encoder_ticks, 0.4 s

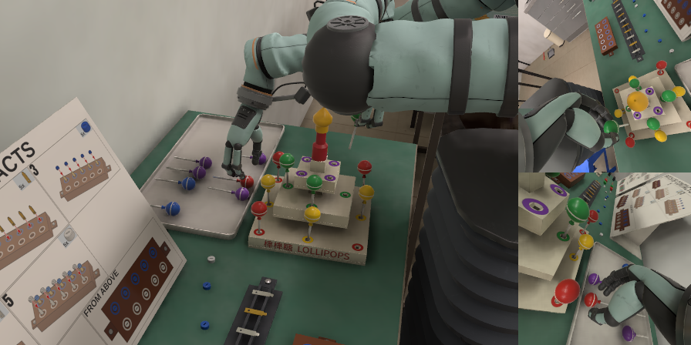R joints 38 39 -37 93 81 -82 11, 485 -162 850, -10 -13 -99, 59 79 -17, 31, tips 13 18 104, 20 62 105, 5 62 105. L joints 88 14 -71 103 136 -123 -103, 301 -88 1007, 7 -46 -89, 33 -83 45, 17, tips 12 -23 104, 20 -53 105, 5 -53 104. Torso joints 296. Base. Camera 403 713 1398, 6 -84 -54, -100 -8 2
2480,2495,1622,3106,2967,1114,2170,31,13,18,104,20,62,105,5,62,105,3049,2205,1242,3216,3594,650,880,17,12,-23,104,20,-53,105,5,-53,104,296,0,0,2048

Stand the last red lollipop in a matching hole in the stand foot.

2479,2496,1622,3106,2968,1114,2169,32,12,18,104,20,62,105,5,62,105,3003,2205,1199,3177,3613,583,750,3,13,-35,101,19,-46,103,5,-47,102,296,0,0,2048
